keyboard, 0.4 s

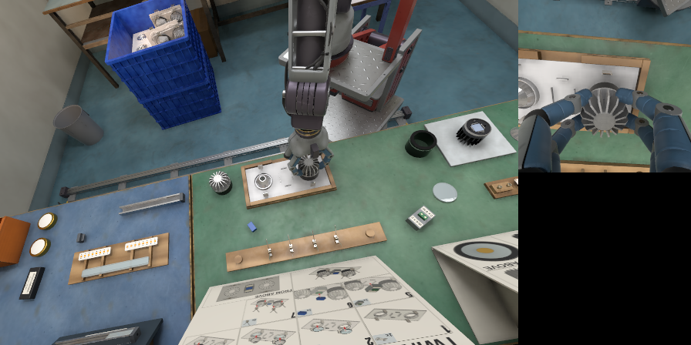R 36 600 342, 0 100 -3, 97 0 26, 28, tips 18 -22 144, 18 22 144, -18 29 146, -18 -29 146. Base. Camera 655, -15 87 47, 99 17 0

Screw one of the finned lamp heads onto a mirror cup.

> d4 s2 e47 x15 index -1 0 1 middle -1 0 -1 ring -1 0 -1
